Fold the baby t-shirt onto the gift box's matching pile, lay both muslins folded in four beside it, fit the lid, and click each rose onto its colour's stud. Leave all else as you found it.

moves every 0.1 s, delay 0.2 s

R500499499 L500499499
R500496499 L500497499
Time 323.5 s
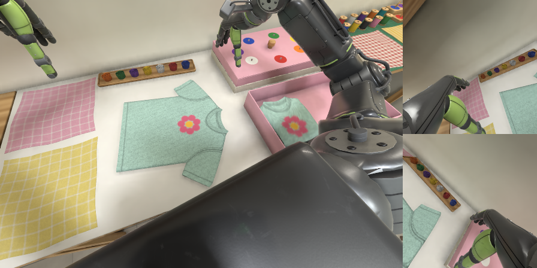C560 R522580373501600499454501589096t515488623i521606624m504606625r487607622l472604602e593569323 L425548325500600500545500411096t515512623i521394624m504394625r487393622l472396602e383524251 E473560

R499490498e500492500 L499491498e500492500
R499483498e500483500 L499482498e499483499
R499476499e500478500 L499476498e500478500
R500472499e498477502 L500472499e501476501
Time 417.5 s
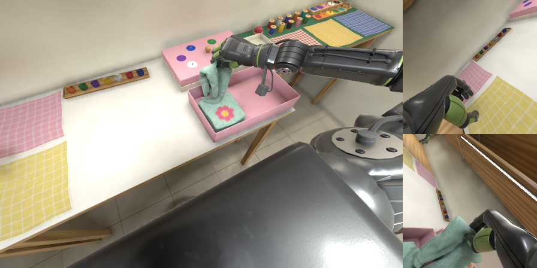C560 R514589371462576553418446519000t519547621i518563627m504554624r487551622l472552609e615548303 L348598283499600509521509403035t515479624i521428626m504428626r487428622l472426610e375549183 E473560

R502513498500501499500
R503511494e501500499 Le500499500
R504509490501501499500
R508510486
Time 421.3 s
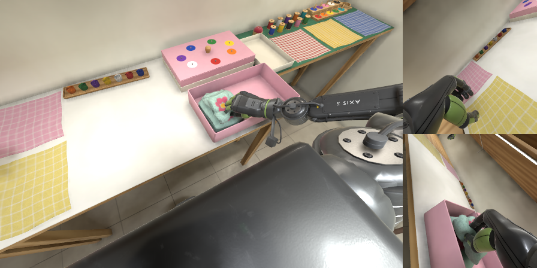C560 R528621346476586544413461529000t519546621i518563627m504554624r487551622l472552609e619546294 L348598283499600509521509403035t515479624i521428626m504428626r487428622l472426610e375548183 E473560

R501499498498500499500t496489503i503496499m500506501r500508500l500508500
R501498499498500499500t496488502m500507501r500508500l500507500
R501497499t496487501i502500498m500508501r500507500l500507500
R500497499498500500500t497490500
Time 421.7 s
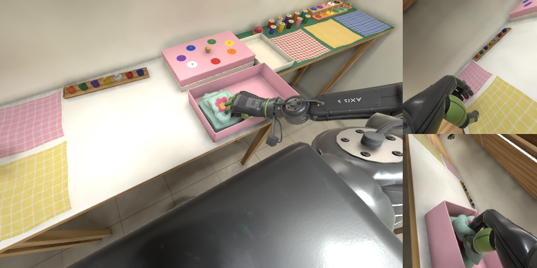C560 R528621345476588542412462529002t518541623i520562626m504555624r487556622l473558609e619545294 L348598283499600509521509403035t515479624i521428626m504428626r487428622l472426610e375548183 E473560

R500498500498500500500t499493500i500505499m500505500r500505500l500506500
R501498500498500499500t500496500i500506501m500505500r500506500l500506500
R501497500
Rt501500500i500503501
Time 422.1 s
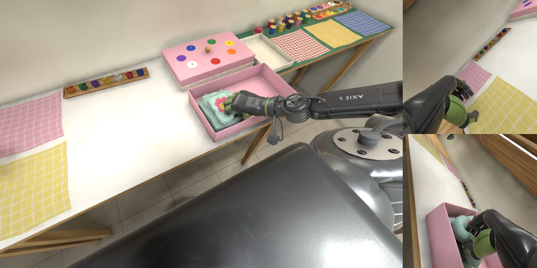C560 R529620345477589539412464530020t514528624i522562624m504564625r487563622l473565609e619544294 L348598283499600509521509403035t515479624i521428626m504428626r487428622l472426610e375548183 E473560

hold
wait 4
R501500500
hold
hold
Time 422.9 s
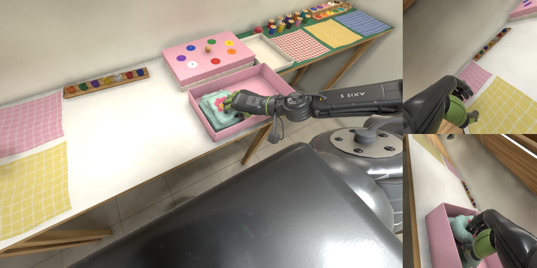C560 R529619344478590539412465531026t515526624i521567626m504568625r487568622l473570609e619543294 L348598283499600509521509403035t515479624i521428626m504428626r487428622l472426610e375548183 E473560

hold
R500499500499500500500t500499500m500501500r500501500l500501500
R501496499499501499500
R502492498499501499500t500497500i500503500m500502500r500502500l500502500
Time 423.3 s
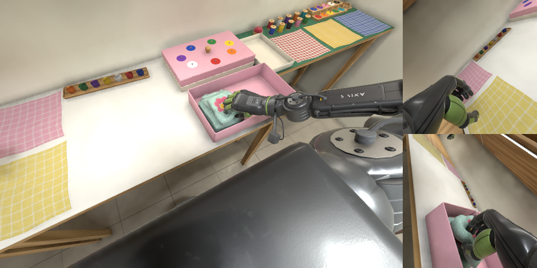C560 R529619344478590539412465531026t515526624i521567626m504568625r487568622l473570609e619543294 L348598283499600509521509403035t515479624i521428626m504428626r487428622l472426610e375548183 E473560

R502486496498500498500l500502500
R503481496497500497500t500497500i500503500m500503500r500503500l500503500
R502480497496501497500
R501480500496501497500t500498500i500502500m500502500r500502500l500503500
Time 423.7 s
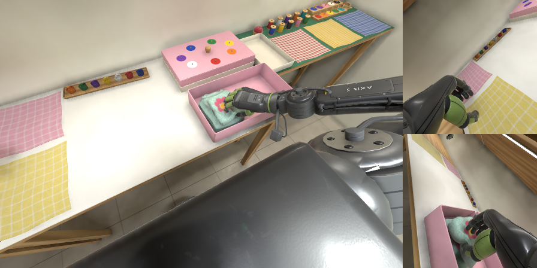C560 R530615343481591536411468532031t515524624i521570626m504570625r487570622l473572609e619540293 L348598283499600509521509403035t515479624i521428626m504428626r487428622l472426610e375548183 E473560

R502480505495501497500
R502479509494502498500t500498500i499502500m500502500r500502500
R502480513494502498500
R502481515494501497500t500498500i500502500m500502500r500502500l500501500
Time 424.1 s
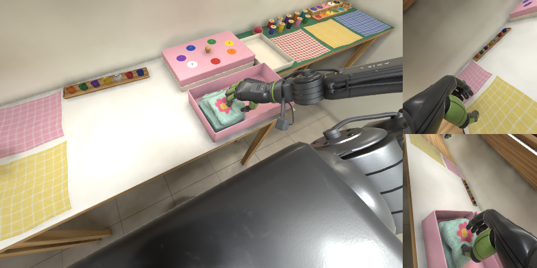C560 R531607344486594530410475536035t515522624i521572626m504572625r487573622l473575609e616527294 L348598283499600509521509403035t515479624i521428626m504428626r487428622l472426610e375548183 E473560

R502482517494501497500
R502484518494501498500l500501500
R504487517494502498500
R505489517494502498500
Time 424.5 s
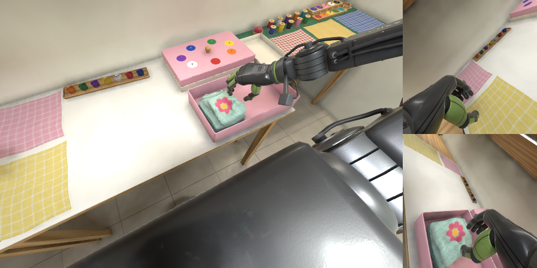C560 R531600349490597521410482540039t515520624i521574626m504574625r487575622l473576609e607510298 L348598283499600509521509403035t515479624i521428626m504428626r487428622l472426610e375548183 E473560

R506490518495501498500
R508490519496501498500e473480508
R509492518496502498500e475483508
R508493517496502498500e478488509
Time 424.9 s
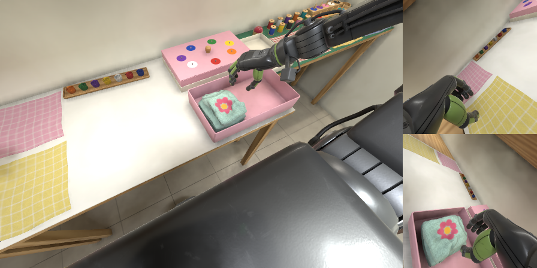C560 R533596356493599514410488542039t515520624i521574626m504574625r487575622l473576609e596499302 L348598283499600509521509403035t515479624i521428626m504428626r487428622l472426610e375548183 E473560

R507495514497501498500e484493508
R506497510498501498500e489496506
Re495499503
R502499501500500500500
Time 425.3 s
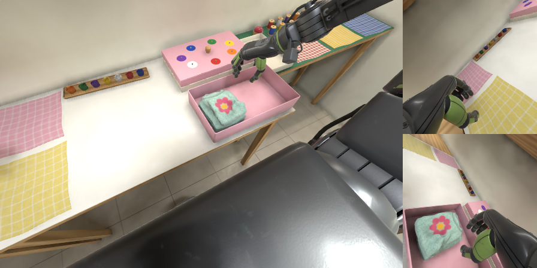C560 R536593363496600508411493545039t515520624i521574626m504574625r487575622l473576609e586493305 L348598283499600509521509403035t515479624i521428626m504428626r487428622l472426610e375548183 E473560

hold
hold
hold
hold
B499497500
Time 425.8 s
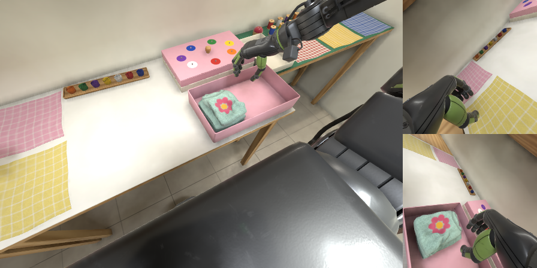C560 R537593364497600507411494545039t515520624i521574626m504574625r487575622l473576609e585493306 L348598283499600509521509403035t515479624i521428626m504428626r487428622l472426610e375548183 E473560

B498490500
B496479500
B493468500
B490458500
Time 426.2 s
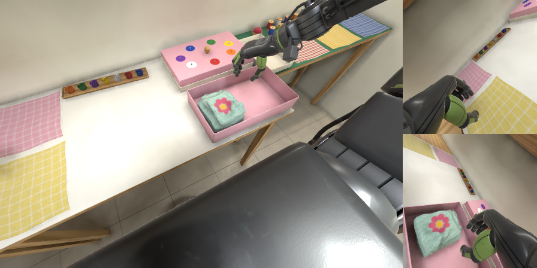C560 R537593364497600507411494545039t515520624i521574626m504574625r487575622l473576609e586493306 L348599283499600509521509403035t515479624i521428626m504428626r487428622l472426610e376548183 E473560

B489450500
B488444500
B487440500
B486437501
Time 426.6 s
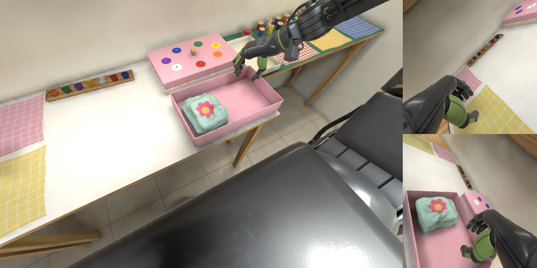C560 R537593364497600507411494545039t515520624i521574626m504574625r487575622l473576609e583493305 L348598284499600509520509403035t515479624i521428626m504428626r487428622l472426610e372548182 E473560

B486436501
B486439500
B487442500
B488447500
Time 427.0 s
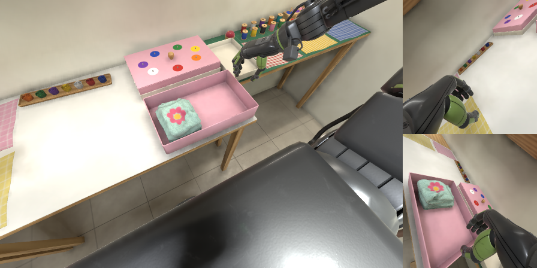C560 R537593364497600507411494545039t515520624i521574626m504574625r487575622l473576609e582493305 L348598283499600509520509403035t515479624i521428626m504428626r487428622l472426610e371548182 E473560

B490456500
B492465500
B495475500
B497486500
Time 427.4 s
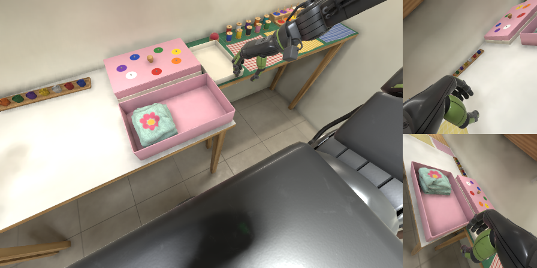C560 R536593364496600507411493545039t515520624i521574626m504574625r487575622l473576609e582493305 L347597283498600509520509403035t515479624i521428626m504428626r487428622l472426610e372548182 E473560

hold
hold
hold
hold
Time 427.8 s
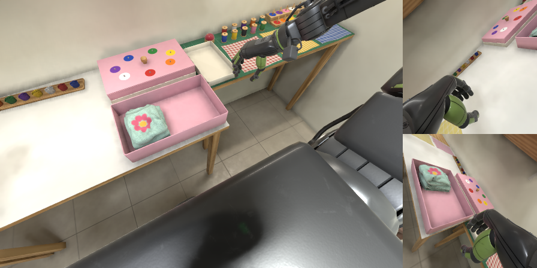C560 R536593364496600507411493545039t515520624i521574626m504574625r487575622l473576609e584493306 L347598283498600509521509403035t515479624i521428626m504428626r487428622l472426610e374548183 E473560

hold
hold
Re506504499
Re513508498
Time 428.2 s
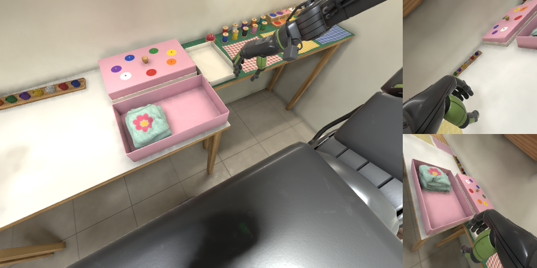C560 R537593364497600507411494545039t515520624i521574626m504574625r487575622l473576609e585493306 L348598283499600509521509403035t515479624i521428626m504428626r487428622l472426610e375548183 E473560

R500499499e516510497
Re515510497
R501500499e514511497
R501500500500500499500e513511497
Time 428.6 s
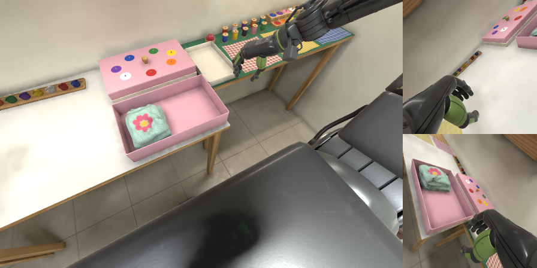C560 R536593364496600507411493545039t515520624i521574626m504574625r487575622l473576609e590496305 L348598283499600509521509403035t515479624i521428626m504428626r487428622l472426610e375548183 E473560

Re513511498
R501499500e513511498
R502500499e513512498
Re513514498
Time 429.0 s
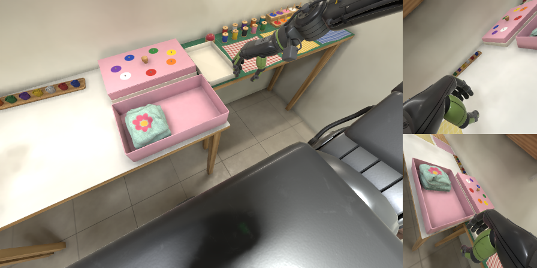C560 R536593364497600508411494545039t515520624i521574626m504574625r487575622l473576609e595501304 L348598283499600509521509403035t515479624i521428626m504428626r487428622l472426610e375549183 E473560

Re513515498
Re513517498
R501500500e514519498
R501500500500500499500e514521498
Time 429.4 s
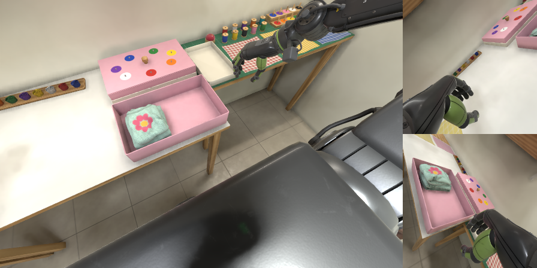C560 R537593364496600508411493545039t515520624i521574626m504574625r487575622l473576609e601506303 L348598283499600509521509403035t515479624i521428626m504428626r487428622l472426610e375548183 E473560

Re515523497
R500500500e516528497
R500500500e516533498
Re515536498
